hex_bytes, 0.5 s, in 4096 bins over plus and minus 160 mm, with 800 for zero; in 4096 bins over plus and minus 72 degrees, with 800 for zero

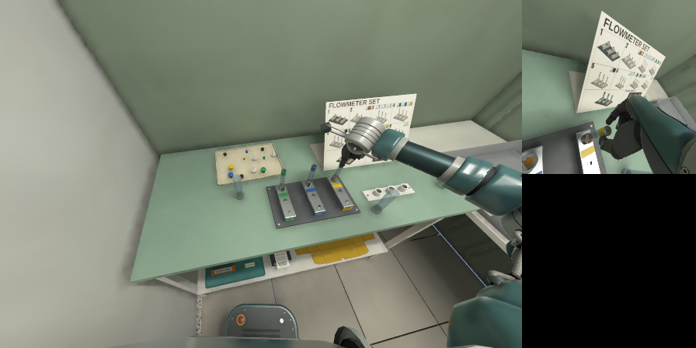R 309 474 456, 0 100 0, 56 0 83, 13, tips 15 27 124, 15 67 125, 6 43 73, -10 40 64, -21 39 59. Base. Camera 1477, 0 77 64, 100 0 0

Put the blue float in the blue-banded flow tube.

8068016B2800800800DE08008008008008008008047FC813800800811800800800800800800
